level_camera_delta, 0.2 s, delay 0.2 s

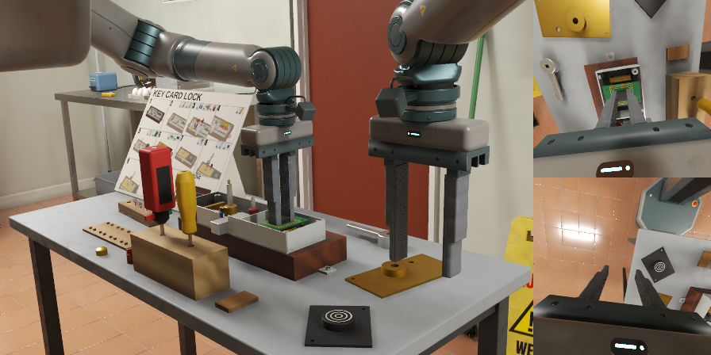R 173 274 683, 0 100 1, -67 -1 74, 62. L 10 329 1043, 0 100 0, -75 0 -67, 21. Base. Camera 417, -1 24 97, 100 5 0

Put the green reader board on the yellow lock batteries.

R500500500500500500500 L500503500500500500492 B500500500
